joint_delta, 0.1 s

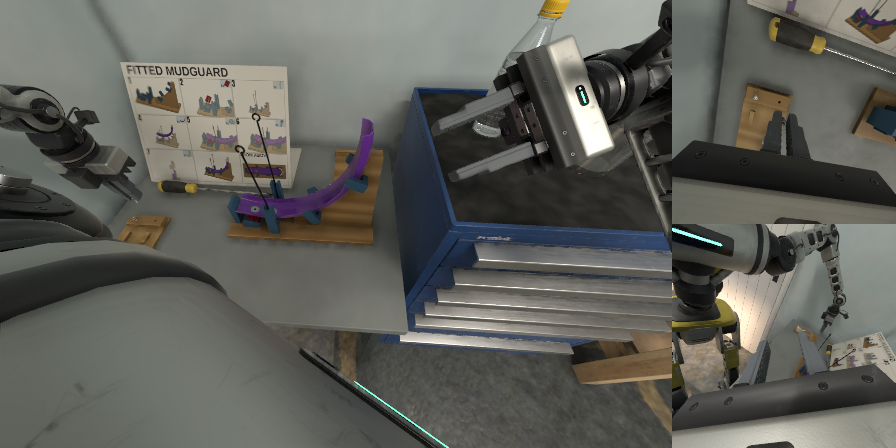R joints 63 13 -44 85 -50 95 85, 344 45 1112, -70 66 -26, 43 69 58, 40. L joints 35 122 -80 102 -68 40 5, 187 619 877, 13 9 -99, 51 -86 -1, 8. Torso joints 396. Base. Head 31 53. Camera 103 39 1261, 52 32 -80, 52 -85 0

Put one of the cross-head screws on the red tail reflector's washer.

R499500500499499500499500 L507513540550455544448492 T501 B500500500
